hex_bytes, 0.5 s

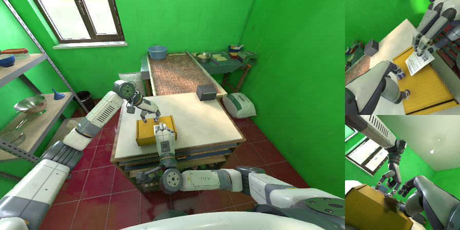R -58 448 327, -14 50 85, -9 -87 49, 22, tips 15 27 124, 24 63 125, 7 64 125, -10 40 66, -21 39 59. L -121 473 419, -12 99 -1, -95 -12 -29, 38, tips 15 -21 124, 22 -74 126, 6 -73 126, -10 -40 66, -22 -39 60. Base. Head -9 46. Camera 573, 0 72 70, 100 0 0

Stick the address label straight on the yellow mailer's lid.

7D580B7CF800800800CD680482080580080080080080080080080080080080080098382B80680080080095B8008008008088057F38037F2802800800800800800800800800800800800
